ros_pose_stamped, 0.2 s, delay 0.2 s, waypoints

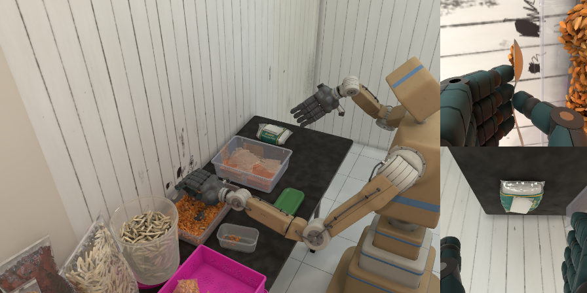R 576 -304 966, 77 0 -64, 0 100 0, 156, tips 0 -96 181, 43 93 184, 14 93 184, -14 93 184, -43 93 184. L 846 392 888, 100 4 -7, -7 8 -99, 0, tips 0 11 178, 43 -10 183, 14 -10 183, -14 -10 183, -43 -10 183. Camera -29 1410 2031, 45 -68 -58, -85 -52 -6
right_pose: {position: {x: 0.5764, y: -0.3041, z: 0.9656}, orientation: {x: 0.000, y: 0.906, z: 0.000, w: 0.422}}
right_gripper: {position: 0.1564}
right_thumb: {thumb_x: 0.0000, thumb_y: -0.0958, thumb_z: 0.1806}
right_index: {index_x: 0.0427, index_y: 0.0929, index_z: 0.1837}
right_middle: {middle_x: 0.0142, middle_y: 0.0929, middle_z: 0.1837}
right_ring: {ring_x: -0.0142, ring_y: 0.0929, ring_z: 0.1837}
right_little: {little_x: -0.0427, little_y: 0.0929, little_z: 0.1837}
left_pose: {position: {x: 0.8462, y: 0.3921, z: 0.8881}, orientation: {x: -0.506, y: 0.528, z: -0.451, w: 0.512}}
left_gripper: {position: 0.0000}
left_thumb: {thumb_x: 0.0000, thumb_y: 0.0110, thumb_z: 0.1780}
left_index: {index_x: 0.0427, index_y: -0.0098, index_z: 0.1829}
left_middle: {middle_x: 0.0142, middle_y: -0.0098, middle_z: 0.1829}
left_ring: {ring_x: -0.0142, ring_y: -0.0099, ring_z: 0.1829}
left_little: {little_x: -0.0427, little_y: -0.0097, little_z: 0.1829}

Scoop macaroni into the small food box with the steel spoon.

right_pose: {position: {x: 0.5761, y: -0.3041, z: 0.9658}, orientation: {x: 0.000, y: 0.906, z: -0.001, w: 0.423}}
left_pose: {position: {x: 0.8263, y: 0.3940, z: 0.9201}, orientation: {x: -0.526, y: 0.458, z: -0.457, w: 0.553}}
left_thumb: {thumb_x: 0.0000, thumb_y: -0.0090, thumb_z: 0.1677}
left_index: {index_x: 0.0427, index_y: -0.0016, index_z: 0.1790}
left_middle: {middle_x: 0.0142, middle_y: -0.0001, middle_z: 0.1793}
left_ring: {ring_x: -0.0142, ring_y: -0.0002, ring_z: 0.1793}
left_little: {little_x: -0.0427, little_y: -0.0003, little_z: 0.1790}
